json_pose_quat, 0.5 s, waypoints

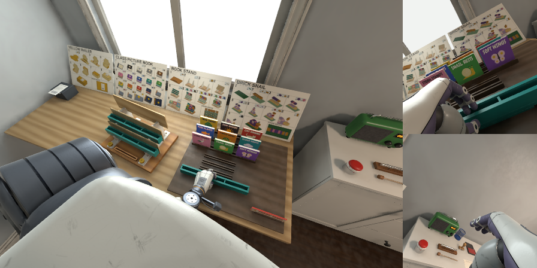R 502 -405 468, 53 0 -85, 85 0 53, 96, tips 15 -12 123, 21 106 124, 4 106 125, -13 107 122, -28 104 102. L 397 189 54, 44 -7 -89, -85 -34 -40, 15, tips 15 -32 124, 24 -61 125, 6 -61 125, -10 -41 66, -22 -39 59. Base. Head 37 52. Camera 110 45 842, 49 36 -79, 60 -80 0
{"right": {"position": [0.502, -0.405, 0.468], "rotation": [0.196, 0.679, 0.680, 0.194], "gripper": 0.096, "thumb": [0.015, -0.012, 0.123], "index": [0.021, 0.106, 0.124], "middle": [0.004, 0.106, 0.125], "ring": [-0.013, 0.107, 0.122], "little": [-0.028, 0.104, 0.102]}, "left": {"position": [0.397, 0.189, 0.054], "rotation": [0.104, -0.793, 0.565, -0.204], "gripper": 0.015, "thumb": [0.015, -0.032, 0.124], "index": [0.024, -0.061, 0.125], "middle": [0.006, -0.061, 0.125], "ring": [-0.010, -0.041, 0.066], "little": [-0.022, -0.039, 0.059]}, "base": [0.000, 0.000, 0.000], "head": [0.638, 0.914]}

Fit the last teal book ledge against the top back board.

{"right": {"position": [0.501, -0.405, 0.468], "rotation": [0.196, 0.679, 0.681, 0.193]}, "left": {"position": [0.397, 0.188, 0.041], "rotation": [0.100, -0.794, 0.564, -0.204], "gripper": 0.007, "thumb": [0.015, -0.038, 0.124], "index": [0.024, -0.059, 0.126], "middle": [0.006, -0.062, 0.125], "ring": [-0.010, -0.041, 0.065], "little": [-0.021, -0.039, 0.059]}}
